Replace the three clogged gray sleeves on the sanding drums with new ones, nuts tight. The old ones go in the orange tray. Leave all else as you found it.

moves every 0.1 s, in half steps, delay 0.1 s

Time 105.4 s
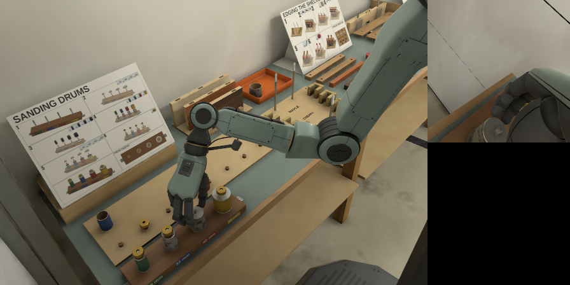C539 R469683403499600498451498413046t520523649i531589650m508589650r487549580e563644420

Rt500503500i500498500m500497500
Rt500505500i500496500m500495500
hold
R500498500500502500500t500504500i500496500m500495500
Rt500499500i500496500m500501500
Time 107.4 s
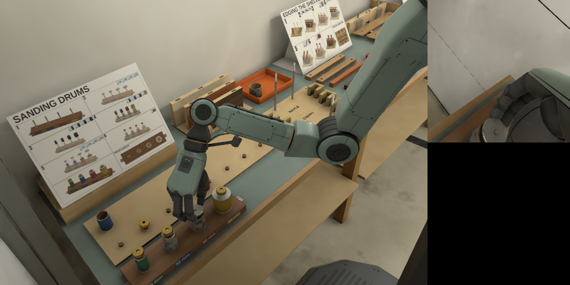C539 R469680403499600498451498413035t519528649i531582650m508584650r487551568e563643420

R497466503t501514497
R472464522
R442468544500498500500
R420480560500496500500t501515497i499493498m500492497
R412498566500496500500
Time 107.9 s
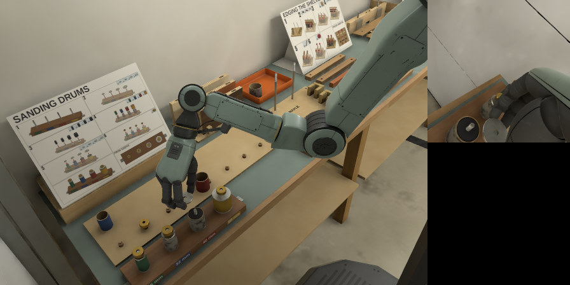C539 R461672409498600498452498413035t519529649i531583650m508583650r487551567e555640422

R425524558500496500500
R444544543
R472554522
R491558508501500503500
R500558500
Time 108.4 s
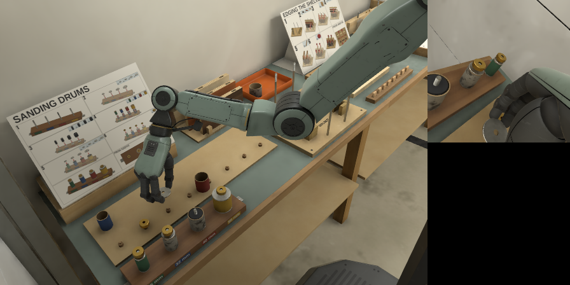C539 R445681421500600498454498411035t519528649i531582650m508583650r487551567e538629430

R502554501
R502552501
R500548500
R501528498
hold
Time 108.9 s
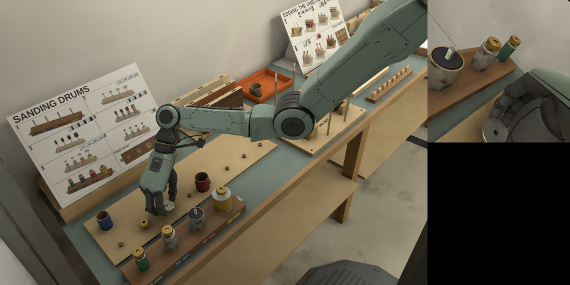C539 R445696421499600498454498411035t519528649i531582650m508583650r487551567e538629430

hold
hold
R500504500
R499508502
R500508500
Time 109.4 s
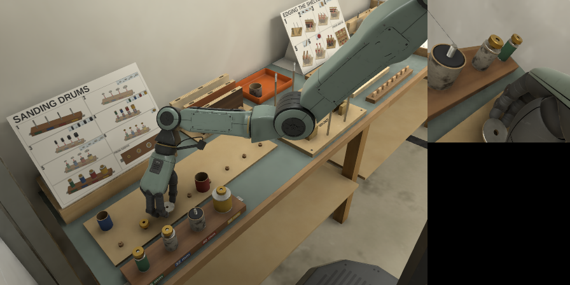C539 R445696421499600498454498411035t519528649i531582650m508583650r487551567e538629430

R500508500
R500506500
R500504500
hold
R500502500
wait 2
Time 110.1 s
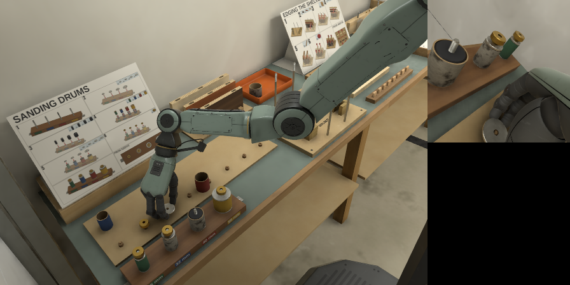C539 R445698421499600498454498411035t519528649i531582650m508583650r487551567e538629430

Rt501508498i499497499m500496499
Rt501500500i500499500m500499500
R500502500500498500500t500499500i500501500m500501500
hold
Rt500499500i500501500m500501500
R502500501i500501500m500501500
R502486501t500494500i500505500m500505500r500500501
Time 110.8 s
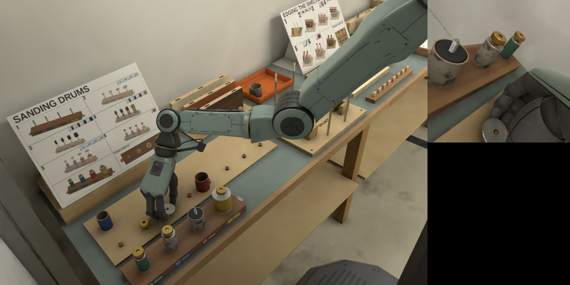C539 R445698421499600499455498411038t520527649i531584650m508585650r487551567e537629430

R500466500500502500500t500493500i500506500m500507500r500498506
R500438500t500496500m500504500
R503418499500502500500r500499507
R513416492500508500500t500501500i499500500r500499506
R525428481499516497500i499500500r500499505
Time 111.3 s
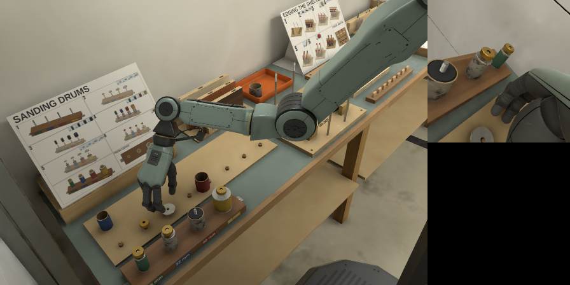C539 R445688421498600499454498411051t519521649i531590650m508591650r487549573e539630429

R537452470499524497500
R548472463501532498500r500500502
R558490456501538498500
R564498451498542499500
R567508448498544499500
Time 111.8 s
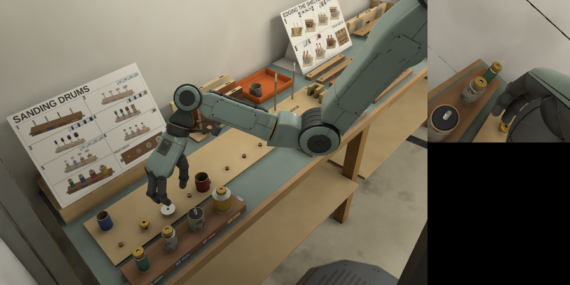C539 R456674412499600499432499426050t519522649i530590650m508591650r487548580e555640423

R564520451500542500500
R539538469500528500500
R514554488
R503558499501502498500
R499550502
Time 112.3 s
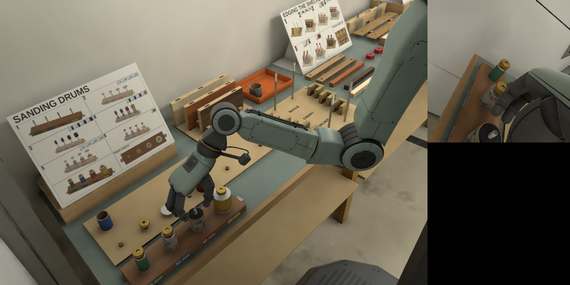C539 R469681403498600499414498449050t519522649i530590650m508591650r487548580e576647416

R500526500
hold
R503500499
hold
Rt500502500i500499500m500498500
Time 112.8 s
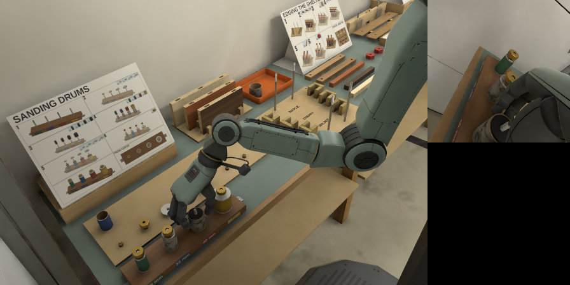C539 R469688403499600500414499450050t519522649i530590650m508591650r487548580e578648416

Rt500505500i500496500m500495500
Ri500496500m500495500
Rt500504500i500496500m500495500
Rt500504500i500496500m500495500
R499500502500498500500t500499500i500496500m500499500
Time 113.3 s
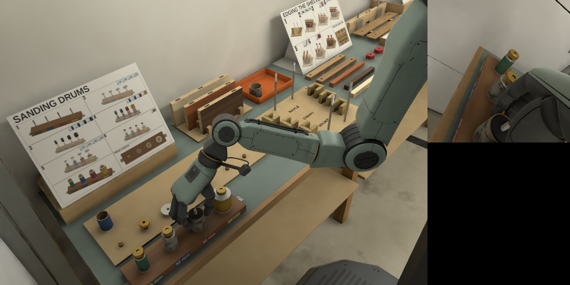C539 R469688403499600500414499450041t520526649i530586650m508586650r487548580e578648416

Ri500496500
R500500500t500504499i501500500m500498499
R500496500t500509499i500499500m500495499r500500498
R500474500t500507499m500496499r500500496
R500450500500502500500t500507499i499497499m500496499
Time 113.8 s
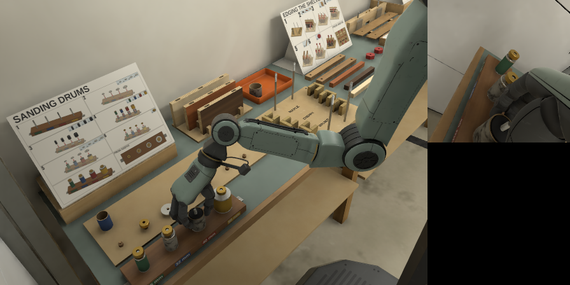C539 R469688403499600500414499449039t520526649i531584650m508584650r487548580e577648416

R500436500i499496499m500495499r500500496
R500432500t500507499m500495498r500500497
R500426500t500508498m500495498r500500497
R500422500t500510498i500496499m500495498r500501497
R502406507498502499500r500501497
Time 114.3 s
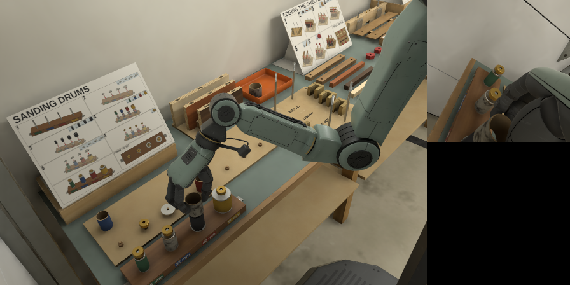C539 R469671403498600500414498450037t520527649i530583650m508583650r487548573e573647416

R507396517498504499500r500501497
R516410547501512498500r500501497
R529436579501522498500
R538466598501528498500
R543488608501530498500r500502499
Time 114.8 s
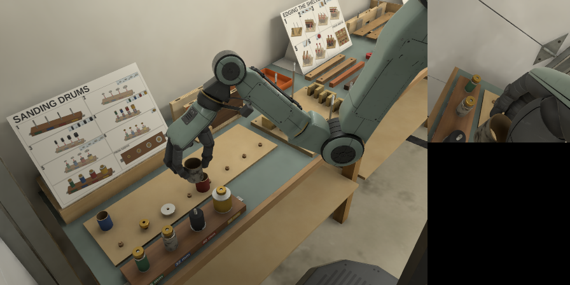C539 R473647412498600499409498458037t520528648i531583650m508584650r487550569e566644420

R542500610501530498500
R542502610501530498500
R544502611501530498500
R544502613501530498500
R542502612503532499500
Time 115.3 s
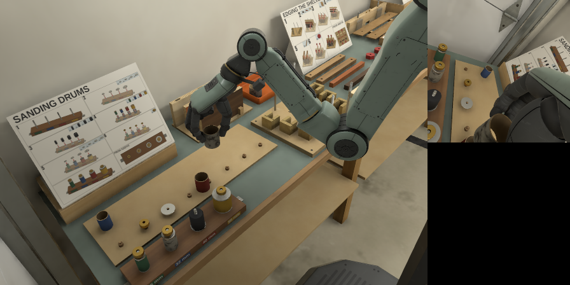C539 R485645442498600499401498485037t520528648i531583650m508584650r487552567e573646425

R542502610503532499500
R544502611503530499500
R544502613503530499500
R542502612503532499500
R542500612501532498500
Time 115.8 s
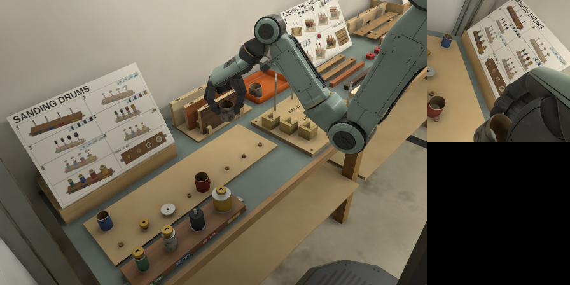C539 R496646473498600500401498514037t519528648i531583650m508584650r487552567e577646432

R544500613501532498500
R544502611503532499500
R544502611503530499500
R544500611502530501500
R542500612502532501500
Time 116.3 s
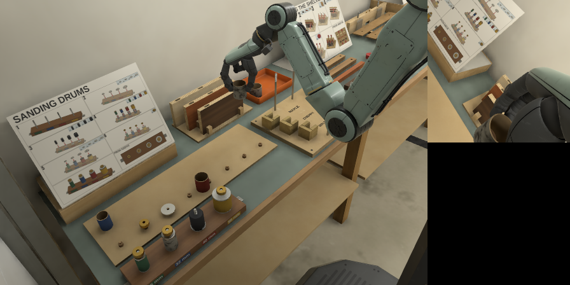C539 R508646503499600500409499542037t519528648i531583650m508584650r487552567e577644442

R542502612503532499500
R544502613503532499500
R544500611503530499500
R544500613503530499500
R542500612503532499500
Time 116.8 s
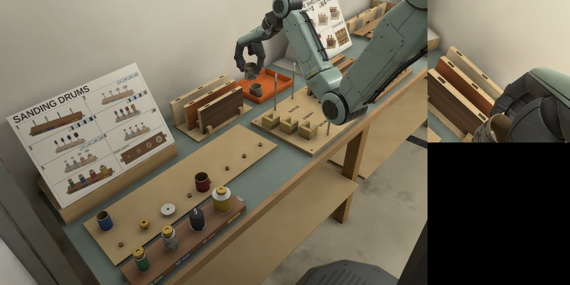C539 R520646533499600500425499567037t519528648i531583650m508584650r487552567e577639455

R544502611503532499500
R544502611503532499500t502510498i499496499
R544500611502532501500
R542502612504530501500
R542510610504530499500
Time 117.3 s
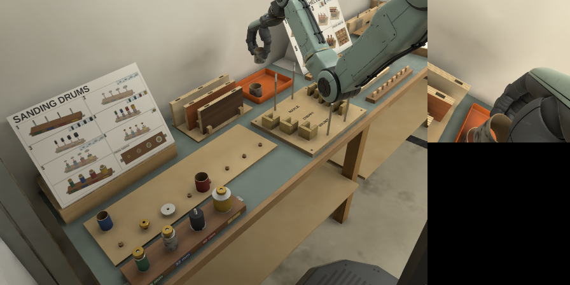C539 R532646564499600499448500585036t520528648i531583650m508583650r487552567e577630470

R542524604503530499500
R533556580503522499500
R521582553504514499500t499509498
R510586526504508499500
R502576507
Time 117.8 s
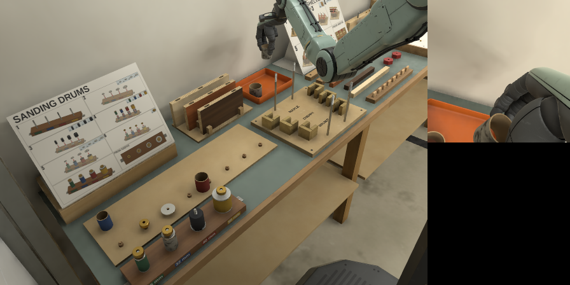C539 R541657588500600500468500595036t521528648i530583650m508583650r487552567e578623481

R500570500
R500568500
R501564498
R501558498
R498534499
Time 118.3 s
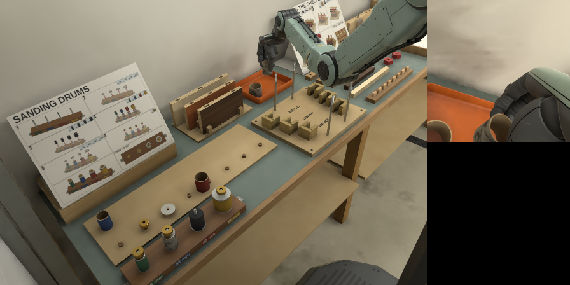C539 R541676589500600501469499595037t520528648i530583649m508583650r487552567e579625479

R498510499
hold
hold
R502516501
R500534500
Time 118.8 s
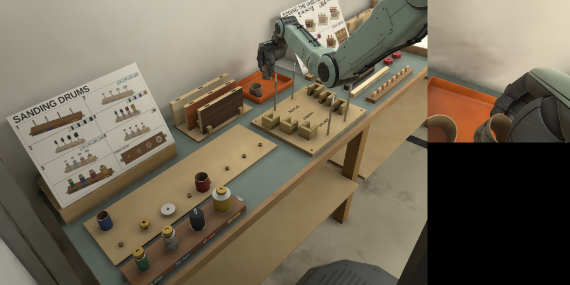C539 R541680589500600501469499595037t520528648i530583649m508583650r487552567e579625478

R500544500
R500546500
R500544500
R500536500
R500520500
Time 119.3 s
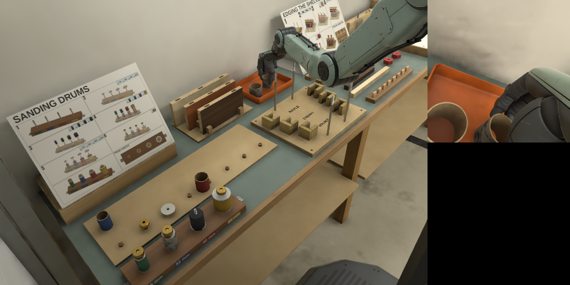C539 R541692589500600501469499595037t520528648i530583649m508583650r487552567e579625479

R501508498
hold
hold
Rt500507499i500497500m500496499
Rt500502500i500499500m500499500
